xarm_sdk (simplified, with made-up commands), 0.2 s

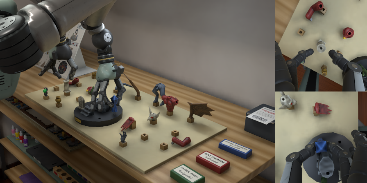R 487 -69 80, -7 -33 -94, -100 1 7, 5, tips 0 -13 143, 23 77 145, 0 10 146, -23 79 145. L 470 236 104, 15 8 -99, 50 -86 1, 36, tips 0 28 145, 23 -100 132, 0 -26 147, -23 -100 132. Base. Camera -264 -1044 638, 61 69 -39, 75 -66 0
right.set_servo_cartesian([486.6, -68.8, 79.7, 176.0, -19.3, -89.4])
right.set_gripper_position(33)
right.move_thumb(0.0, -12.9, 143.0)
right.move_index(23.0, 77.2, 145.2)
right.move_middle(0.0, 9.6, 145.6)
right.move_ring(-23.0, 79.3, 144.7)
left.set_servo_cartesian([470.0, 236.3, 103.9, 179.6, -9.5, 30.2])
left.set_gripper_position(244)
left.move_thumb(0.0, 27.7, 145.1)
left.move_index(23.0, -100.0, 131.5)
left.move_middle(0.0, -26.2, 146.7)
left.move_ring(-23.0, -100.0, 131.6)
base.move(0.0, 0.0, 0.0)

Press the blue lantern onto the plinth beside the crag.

right.set_servo_cartesian([486.9, -68.5, 78.0, 175.9, -19.3, -89.4])
right.set_gripper_position(0)
right.move_thumb(0.0, 14.8, 125.6)
right.move_index(23.0, 77.3, 145.1)
right.move_middle(0.0, -33.0, 112.1)
right.move_ring(-23.0, 78.9, 144.9)
left.set_servo_cartesian([470.2, 236.3, 103.8, 179.7, -9.5, 30.2])
left.set_gripper_position(245)
left.move_thumb(0.0, 27.6, 145.0)
left.move_index(23.0, -102.7, 128.9)
left.move_middle(0.0, -26.3, 146.7)
left.move_ring(-23.0, -102.7, 128.9)
base.move(0.0, 0.2, 0.0)
